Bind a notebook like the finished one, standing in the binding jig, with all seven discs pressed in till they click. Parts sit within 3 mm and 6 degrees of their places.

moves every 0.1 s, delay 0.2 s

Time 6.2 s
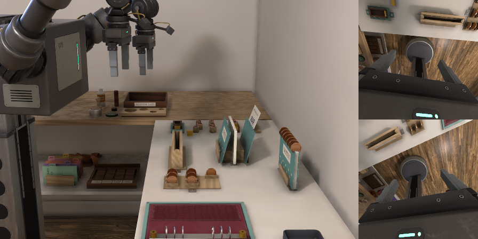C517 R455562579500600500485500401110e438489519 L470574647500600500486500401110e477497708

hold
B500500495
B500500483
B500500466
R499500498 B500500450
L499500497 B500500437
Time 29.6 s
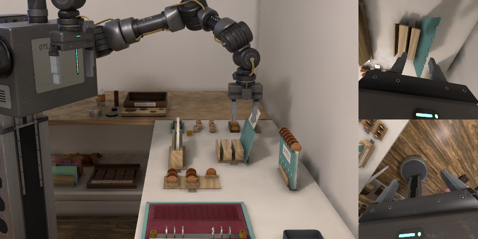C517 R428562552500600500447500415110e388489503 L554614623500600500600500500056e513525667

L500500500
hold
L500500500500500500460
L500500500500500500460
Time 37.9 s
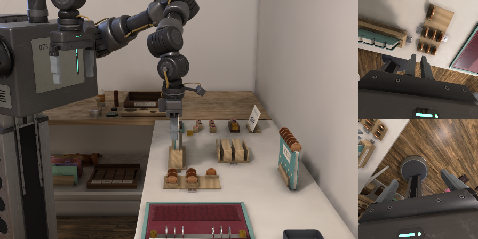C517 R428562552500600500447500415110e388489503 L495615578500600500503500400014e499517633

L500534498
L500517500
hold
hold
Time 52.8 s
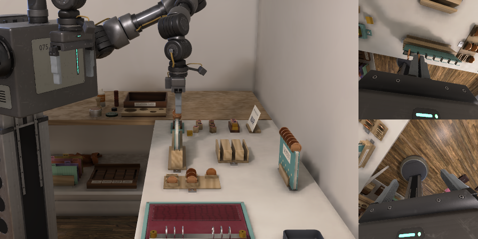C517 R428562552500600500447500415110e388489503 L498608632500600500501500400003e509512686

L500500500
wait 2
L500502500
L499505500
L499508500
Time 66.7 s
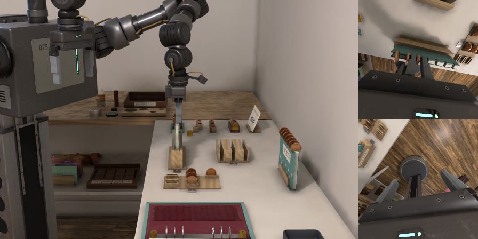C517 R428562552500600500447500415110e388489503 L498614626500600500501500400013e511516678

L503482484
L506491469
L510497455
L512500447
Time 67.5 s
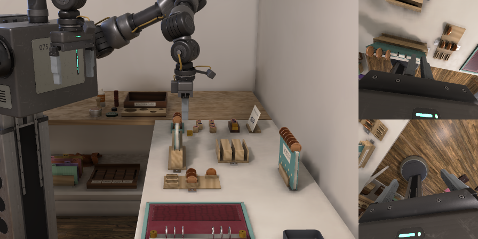C517 R428562551500600500447500415110e388489503 L504605601499600501501501400013e507511660

L512515450
L509529461
L506541473
L504550488
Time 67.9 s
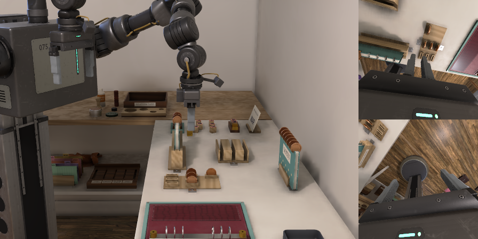C517 R428562552500600500447500415110e388489503 L508608580499600501501501400016e502515640

L502551496
L501542501
L500530501
L500515500
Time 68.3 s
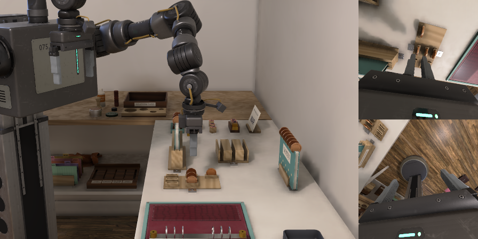C517 R428562552500600500447500415110e388489503 L510627575500600501501501400016e502528631

L499506500
hold
hold
hold
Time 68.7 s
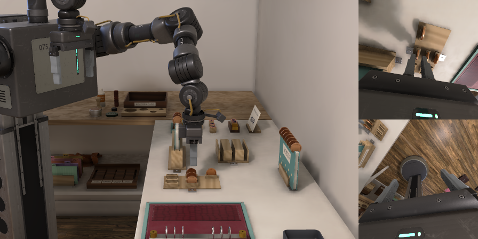C517 R428562551500600500447500415110e388489503 L509633575500600500501500400016e503534630

L500507501
L499514502
L499519502
L500516500
L500511500
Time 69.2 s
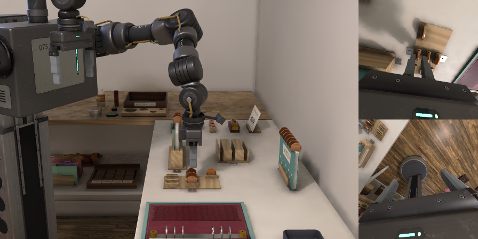C517 R428562552500600500447500415110e388489503 L509635576500600500501500400016e503535630

L500506500
hold
hold
hold
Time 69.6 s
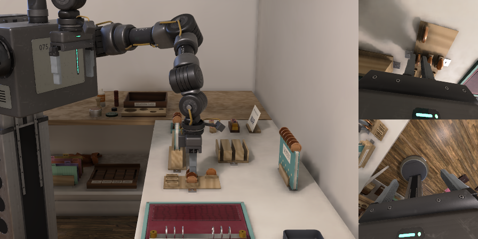C517 R428562551500600500447500415110e388489503 L509640576500600500501500400016e503539629

L500500500500500500484
hold
hold
hold
hold
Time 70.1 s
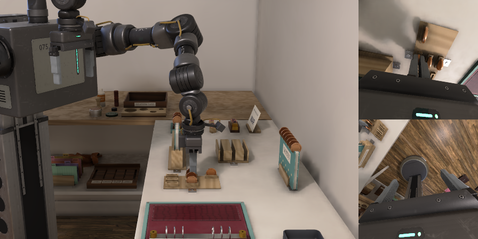C517 R428562552500600500447500415110e388489503 L509640576500600500501500400004e503539629

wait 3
L500486500
L500471500
L500454500
L499446501
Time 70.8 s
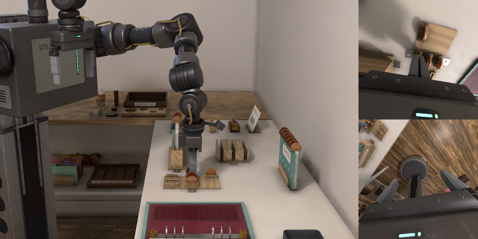C517 R428562551500600500447500415110e388489503 L510637576500600500501500400003e503538629

L499441503
L498442508
L495454520
L491467533
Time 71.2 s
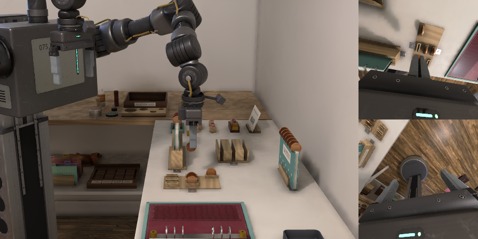C517 R428562552500600500447500415110e388489503 L509616576500600500501500400003e502524633

L488484547e511481544
L487494555e513486550
L486501559
L485502557
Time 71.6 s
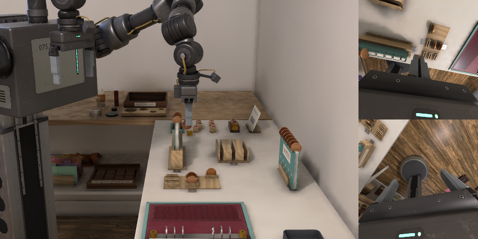C517 R428562551500600500447500415110e388489503 L505605590500600500501500400003e503513646

L486502553500501500500
L488503546
L491506533
L495509520
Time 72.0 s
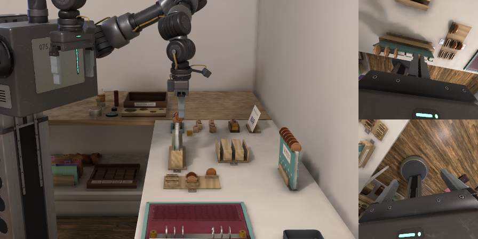C517 R428562552500600500447500415110e388489503 L500605612501600499500499400003e508510666

L498507509
hold
hold
hold
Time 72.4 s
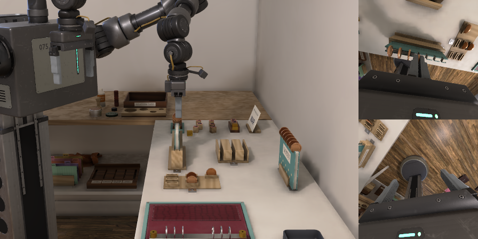C517 R428562552500600500447500415110e388489503 L498608619500600500500500400003e509512674

hold
hold
hold
L500502500
L500505500
